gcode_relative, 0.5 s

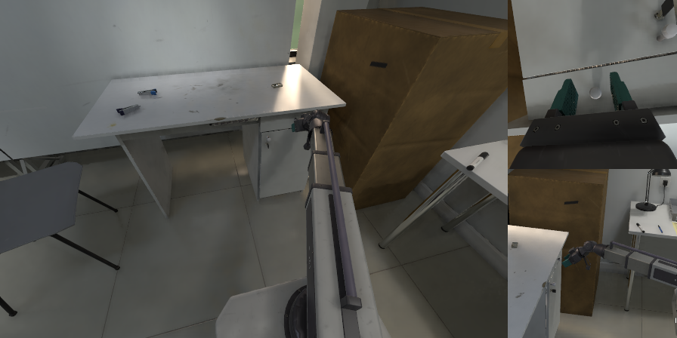R 774 -248 674, 76 0 -65, 0 100 0, 54. Camera 34 152 1206, 68 -16 -71, -22 -97 0

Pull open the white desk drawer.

G91 G1 X28.6 Y1.1 Z3.6 A-0.3 B-1.3 C0.0 S54.0
